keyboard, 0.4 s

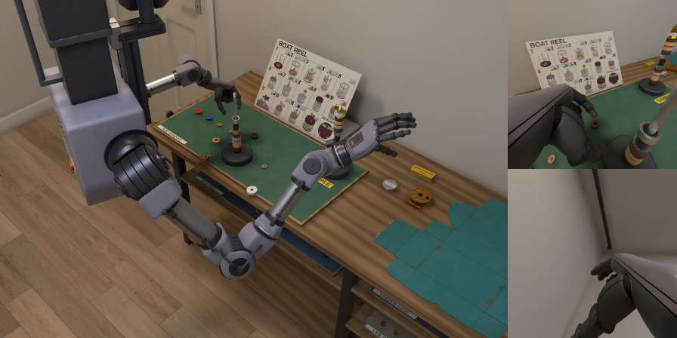R 360 874 1126, 98 18 8, 19 -98 -1, 96, tips 15 -12 123, 26 105 124, 5 106 125, -16 106 122, -40 102 103. L -104 1192 1714, 28 87 -42, -76 -7 -64, 29, tips 15 -16 124, 23 -76 125, 5 -43 74, -11 -40 66, -27 -38 59. Base. Camera 1369, -1 66 75, 100 1 0

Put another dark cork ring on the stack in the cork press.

L> d35 f69 w40 l1
